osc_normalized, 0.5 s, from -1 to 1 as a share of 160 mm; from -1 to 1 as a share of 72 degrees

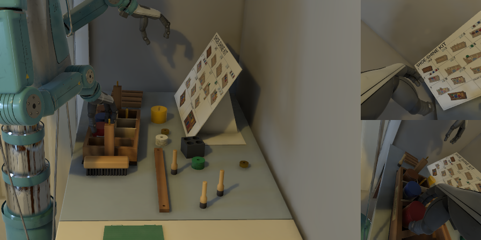R 234 29 75, 0 1 -100, 64 77 0, 49, tips 14 14 124, 24 79 125, 6 79 125. L 415 369 264, 28 8 -96, -91 -28 -30, 55, tips 16 -11 124, 24 -82 125, 6 -81 125. Base. Camera 325 -1510 800, 9 91 -41, 100 -8 5

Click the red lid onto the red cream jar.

[0.000, 0.001, 0.013, 0.000, 0.000, 0.000, -0.20, 0.000, -0.053, 0.003, -0.004, 0.030, 0.002, 0.000, 0.037, 0.004, 0.000, 0.000, 0.000, 0.000, 0.000, 0.000, -0.15, 0.000, 0.000, 0.000, 0.000, 0.000, 0.000, 0.000, 0.000, 0.000, 0.000, 0.000, 0.000]
